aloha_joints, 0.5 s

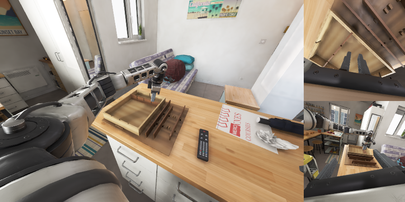R joints 34 26 -7 101 -64 87 -73, 417 -98 284, -12 99 -7, 90 14 42, 110. L joints 75 51 -66 70 -113 102 -34, 519 420 118, -4 19 -98, -75 -65 -10, 22. Torso joints 480. Base. Camera 106 59 472, 62 55 -56, 67 -75 0
[1.305, 0.891, -1.157, 1.225, -1.973, 1.788, -0.596, 0.20, 0.599, 0.448, -0.114, 1.770, -1.119, 1.520, -1.282, 1.00, 0.480, 0.000, 0.000, 0.000]

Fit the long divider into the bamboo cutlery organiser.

[1.311, 0.921, -1.191, 1.337, -1.849, 1.753, -1.460, 0.20, 0.599, 0.448, -0.114, 1.770, -1.119, 1.520, -1.282, 1.00, 0.480, 0.000, 0.000, 0.000]
